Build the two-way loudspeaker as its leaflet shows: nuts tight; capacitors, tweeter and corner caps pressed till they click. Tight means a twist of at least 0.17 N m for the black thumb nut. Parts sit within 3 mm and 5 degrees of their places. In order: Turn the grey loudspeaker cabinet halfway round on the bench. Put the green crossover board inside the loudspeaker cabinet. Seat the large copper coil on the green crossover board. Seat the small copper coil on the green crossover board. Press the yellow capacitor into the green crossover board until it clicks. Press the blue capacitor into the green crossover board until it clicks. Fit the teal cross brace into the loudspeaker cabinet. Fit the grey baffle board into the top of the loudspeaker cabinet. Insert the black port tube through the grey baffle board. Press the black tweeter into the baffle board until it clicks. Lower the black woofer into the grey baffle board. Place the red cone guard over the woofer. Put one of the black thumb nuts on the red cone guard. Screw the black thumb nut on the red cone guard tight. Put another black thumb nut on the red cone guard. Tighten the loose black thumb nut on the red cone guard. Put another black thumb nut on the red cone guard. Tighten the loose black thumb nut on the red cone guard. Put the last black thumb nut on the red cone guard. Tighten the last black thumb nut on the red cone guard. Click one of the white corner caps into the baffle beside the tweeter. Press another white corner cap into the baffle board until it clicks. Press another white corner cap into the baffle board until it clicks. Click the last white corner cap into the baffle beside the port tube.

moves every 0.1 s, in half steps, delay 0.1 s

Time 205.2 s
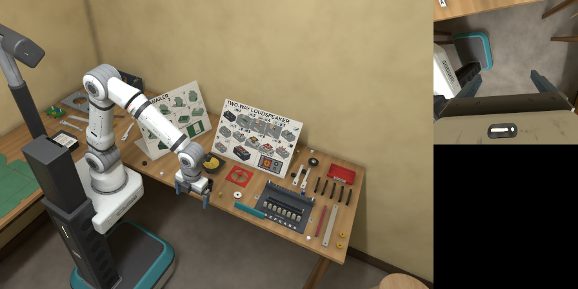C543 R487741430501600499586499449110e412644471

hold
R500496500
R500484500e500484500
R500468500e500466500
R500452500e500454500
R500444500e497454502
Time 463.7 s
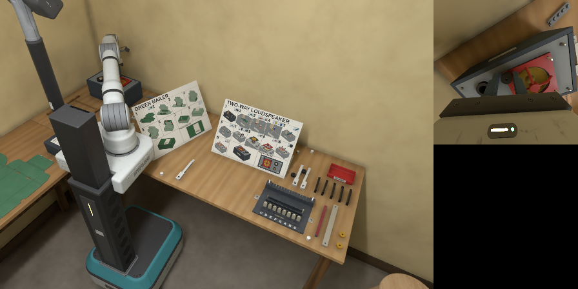C543 R351772696500600500579500439031e375690609

R500500500500390500500
R500498497498390501500
R502498499498390501500
R500500500500398500500
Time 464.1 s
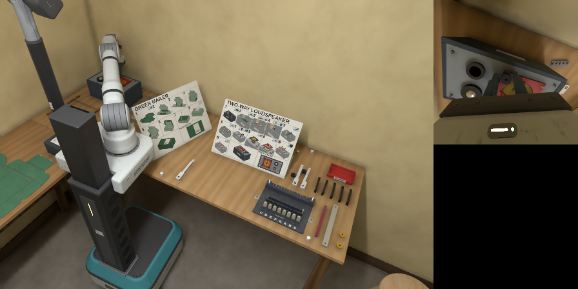C543 R351772696500600500599500512031e375691609

R500500500500434500500
R499498498500474500500
hold
hold
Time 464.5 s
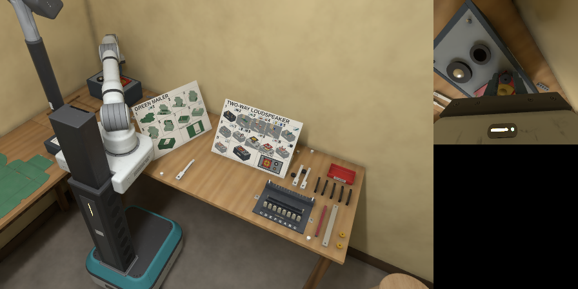C543 R351772696500600500587500549031e375691609

R498500501513500508500
R500500500525500514500
R506494498521500512500
R507496502
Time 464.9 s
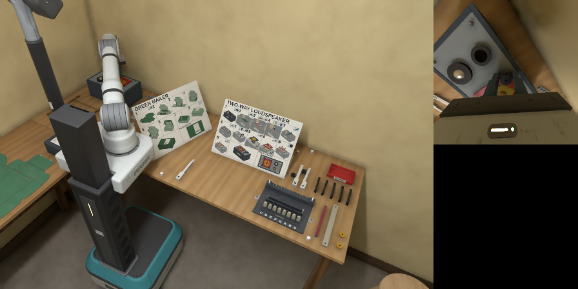C543 R352772696494599510587500549031e377679606

R499502516
R494502522
R497500527
R501500529
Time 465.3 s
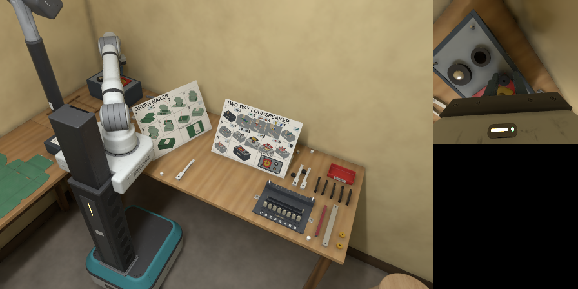C543 R351772699493599511587501550032e377684608

R515500527
R526500518
R530500510
R528500504502500499500
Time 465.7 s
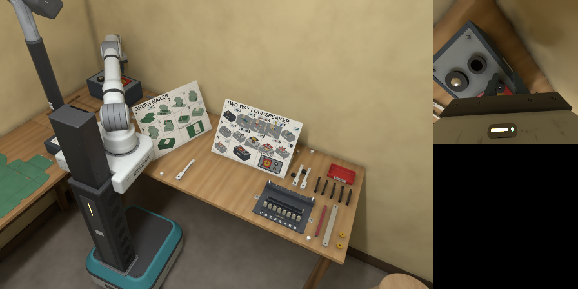C543 R354772703493599512587500549031e378688610

R526500495
R524500482
R520500473
R515500469
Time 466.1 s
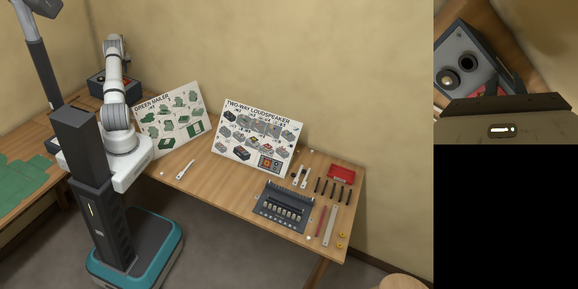C543 R359772703493599513587500549031e381683608

R510500470
R508500470
R496500471
R485500473
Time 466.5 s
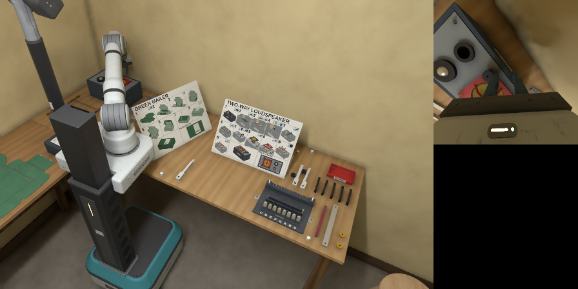C543 R361772697493599513587499549030e382676606

R473498477
R469498485
R468498496
R469498508
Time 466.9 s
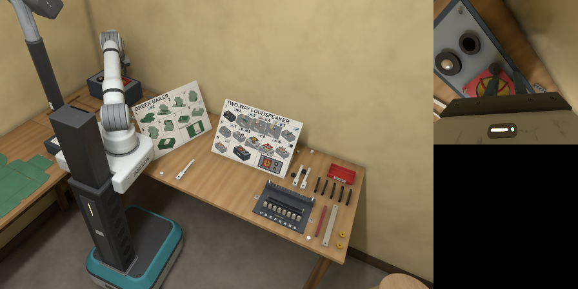C543 R357772693494599512587499549031e379674605

R472498523
R480498530
R486500528
R488500528
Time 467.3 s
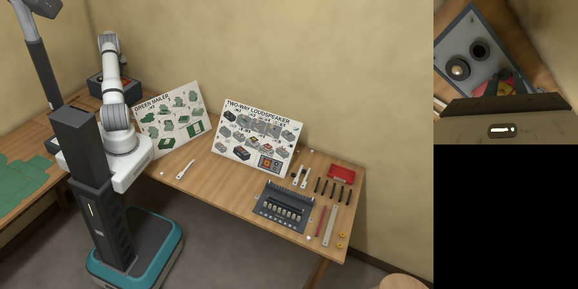C543 R352772696493599512587500550031e377680606

R494500529
R504500529
R516500525
R526500518
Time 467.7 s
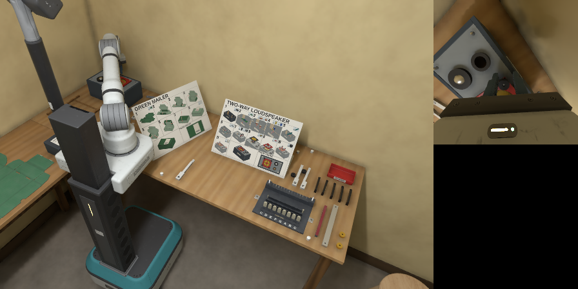C543 R351772702493599512587500549031e377687609

R528500512
R528500504
R525500494
R524498482
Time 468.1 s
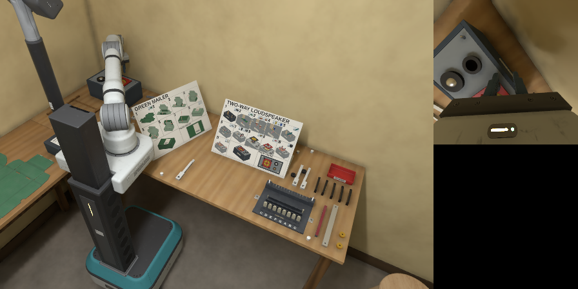C543 R356772704493599513587500549031e380687609

R520498473
R514498472
R510500473
R506500471
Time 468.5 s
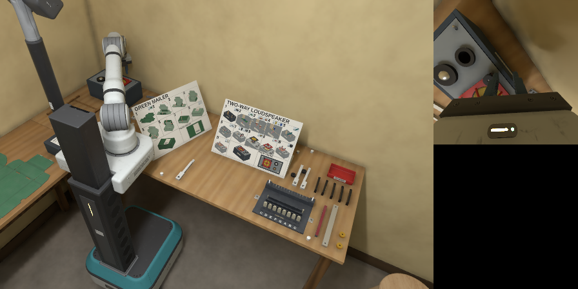C543 R360772700493599513587499549031e381679607

R497498472
R484498472
R473498477
R469498485
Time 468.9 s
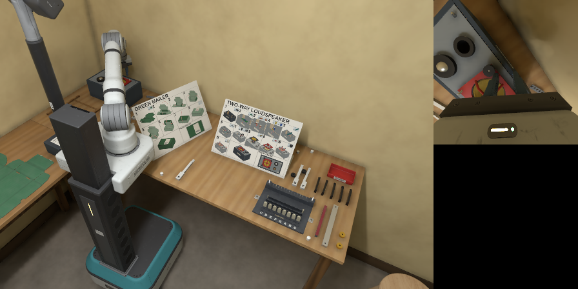C543 R360772694494599513587499549030e381674605

R469498498
R470498510
R475498523
R480498527
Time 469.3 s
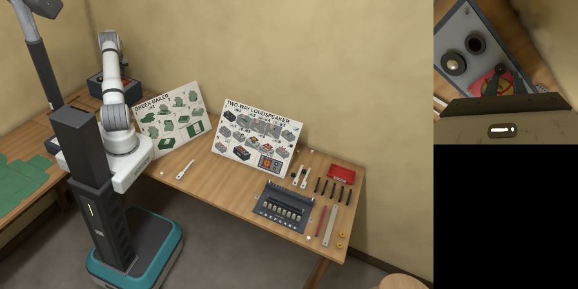C543 R354772694494599512587500550031e378676605

R487498517
R489498505500502500500
R493502500488500494500
R496504498476500488500
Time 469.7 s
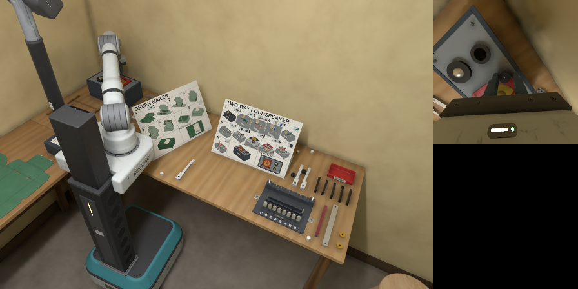C543 R352772696494599511587500549031e376681607

R500504500479500488500
hold
hold
hold
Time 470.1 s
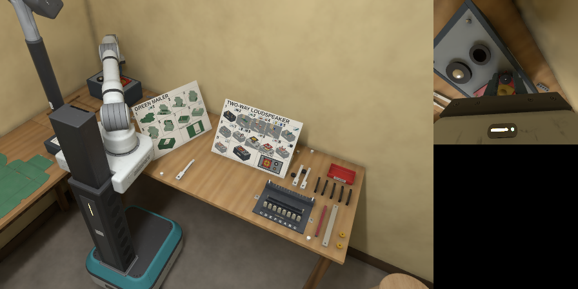C543 R351772696500600500587500549031e375691609

hold
R500500500500458500500
R500500500501416502500
R500500500501394502500
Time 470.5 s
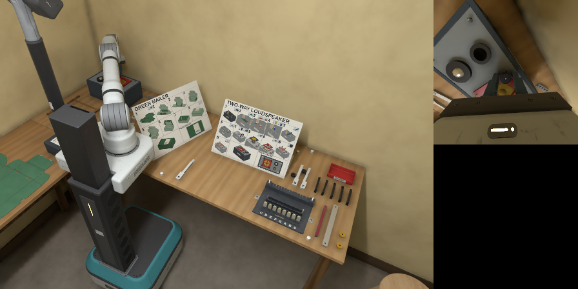C543 R351772696500600500576500565031e375690609

R500500500500392500500
R500500500500392500500
R499500498500392500500
R500500500500392500500
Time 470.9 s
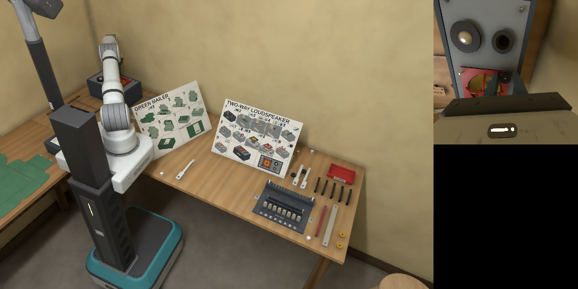C543 R351773696500600500510500599031e375690609

R500500500500392500500
R500500500500392500500
R500500500500392500500
R500500500500392503500
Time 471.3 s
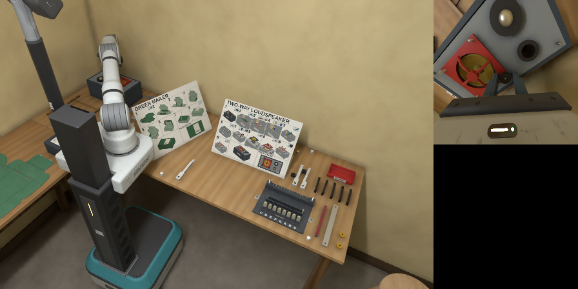C543 R351773696500600500438500579031e375691609

R500500500500392503500
R502500499500394500500
R502498499500400500500
R499500498500434500500
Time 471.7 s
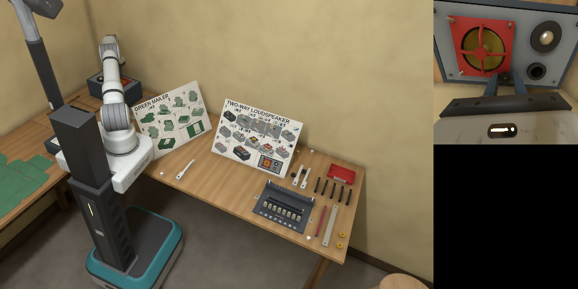C543 R352773696500600500401500515031e375691609

R500500500
hold
hold
R500500500500500500493
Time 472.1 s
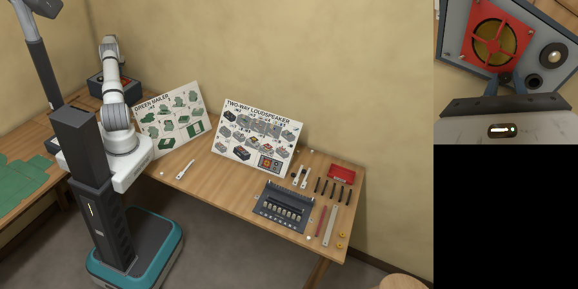C543 R351773696500600500400500495031e375691609

hold
hold
R500498500500500500493
R499498498500500500493
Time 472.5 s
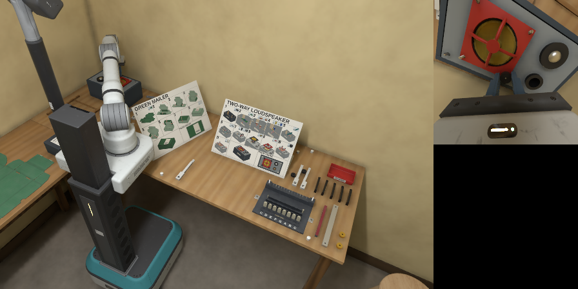C543 R352773696500600500400500494024e375691609

hold
R499498498500508500500
R499498498500544500500
R499498498500582500500
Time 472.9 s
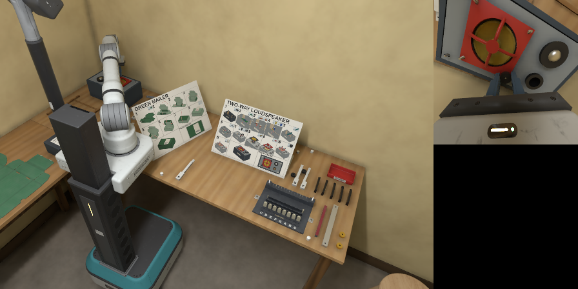C543 R352773696500600500400500506023e375691609

R499498498500604500500
R499498498500608500500
R499498498500610500500
R497498500502610499500
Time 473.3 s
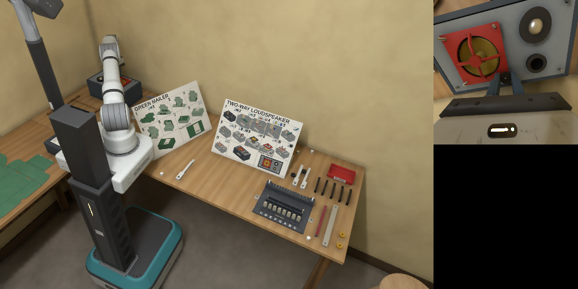C543 R352773696500600500431500572023e375690609

R497498500499610498500
R497500500500608500500
R497500500500608500500
R497500500500610500500
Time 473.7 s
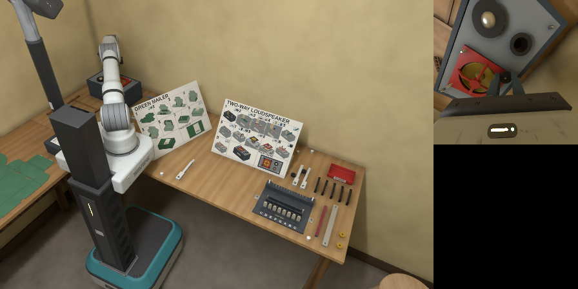C543 R352773696500600500500500600023e375690609

R498500501500610500500
R497500502500610500500
R497500502500610500500
R497500502502610499500
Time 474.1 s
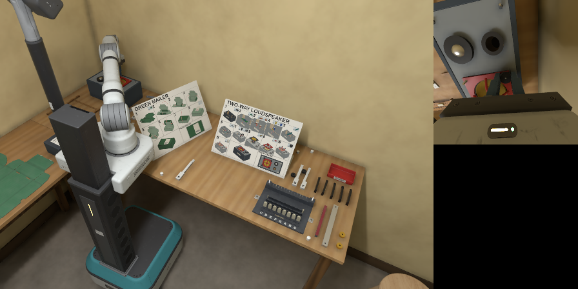C543 R352773696500600500570500572023e375691609

R498500501502610499500
R498500501500610500500
R498500501500610500500
R498500501499610498500
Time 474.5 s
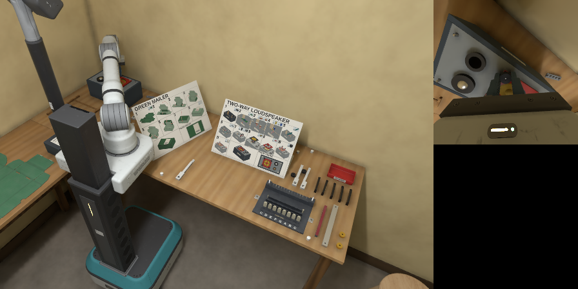C543 R352773696500600500600500503023e375690609

R500500503499610498500
R500500503500612497500
R498500501502612499500
R499500498502612499500
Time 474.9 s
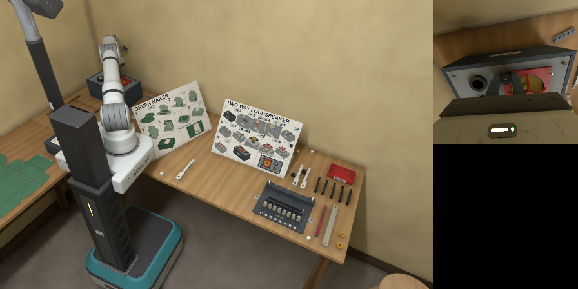C543 R352773696500600500574500433025e375691609

R497500500500612500500
R498500501500612500500
R498500501500610500500
R498500501500604500500
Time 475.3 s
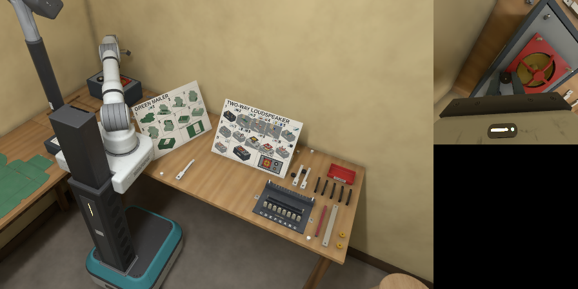C543 R352773696500600500506500400025e375691609

R498500501502568499500
R501500502502530499500
R501500502500506500504
hold
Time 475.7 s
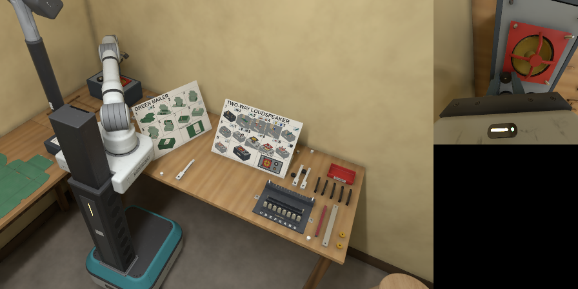C543 R351773696500600500476500403023e375691609

hold
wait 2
R500500500500532500500
R500500500500564500500
R500500500500580500500
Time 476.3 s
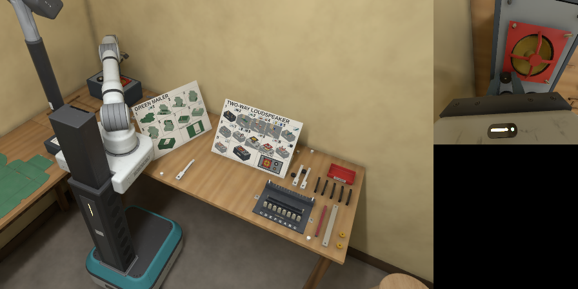C543 R351773696500600500462500407023e375691609

R500500500500582500500
R502500499500584500500
R502500499500580500504
R500500500500552500500
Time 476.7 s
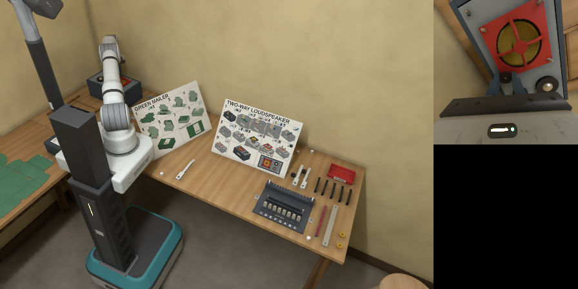C543 R351773696500600500418500442025e375690609

hold
R500500500499504498504
hold
R500500500500500500500
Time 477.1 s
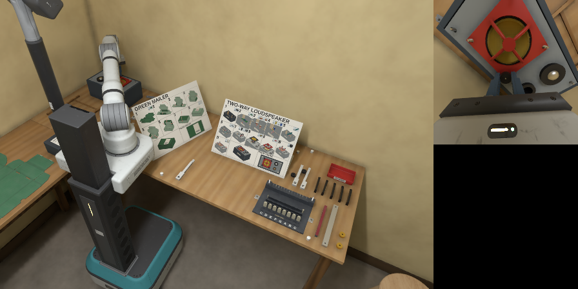C543 R351773696500600500410500456023e375691609

hold
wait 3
R500500500500500500515
hold
hold
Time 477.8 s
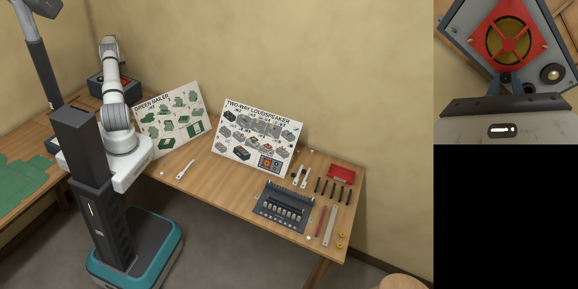C543 R351773696500600500410500456023e375691609

hold
hold
hold
R500494500
R500484500
